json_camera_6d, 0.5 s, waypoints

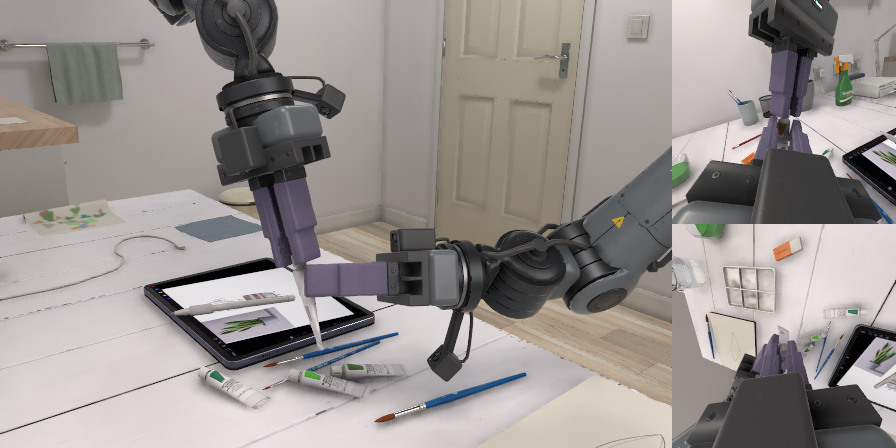R -37 24 577, 25 97 4, -78 17 61, 12. L -19 52 581, -97 1 -23, -23 7 97, 20. Base. Camera 363, 0 -96 -29
{"right": {"position": [-0.037, 0.024, 0.577], "rotation": [-0.580, 0.184, -0.794, -0.777, 0.169, 0.606], "gripper": 0.012}, "left": {"position": [-0.019, 0.052, 0.581], "rotation": [-0.024, -0.998, 0.065, -0.231, 0.069, 0.971], "gripper": 0.020}, "base": [0.000, 0.000, 0.000]}

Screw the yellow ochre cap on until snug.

{"right": {"position": [-0.037, 0.024, 0.577], "rotation": [-0.618, 0.194, -0.762, -0.745, 0.163, 0.647], "gripper": 0.010}, "left": {"position": [-0.020, 0.051, 0.581], "rotation": [-0.024, -0.998, 0.066, -0.231, 0.069, 0.970], "gripper": 0.018}, "base": [0.000, 0.000, 0.000]}
